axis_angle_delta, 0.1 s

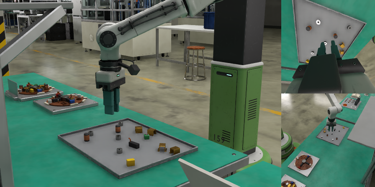R 684 122 92, 0 0 -100, -89 -45 0, 22. Base. Camera 1264 1004 411, -60 -76 -25, -78 62 -1

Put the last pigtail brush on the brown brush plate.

position: 0.2 5.4 -0.2; rotation: 0.00 0.00 -1.00 8.0
base: 0.0 0.0 0.0
